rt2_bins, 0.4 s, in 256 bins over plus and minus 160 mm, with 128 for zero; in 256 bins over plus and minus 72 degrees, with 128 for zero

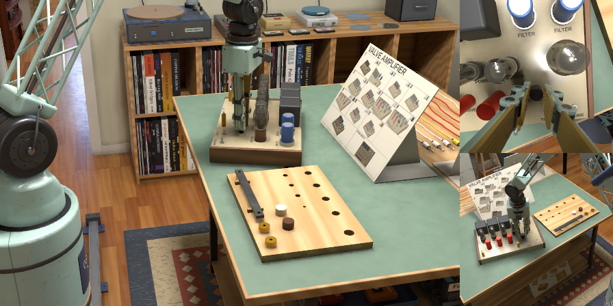R 623 322 93, 0 0 -100, -55 -83 0, 23. Camera 233 -1270 809, 19 87 -45, 98 -22 0

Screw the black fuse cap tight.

0 128 128 128 128 127 66 254
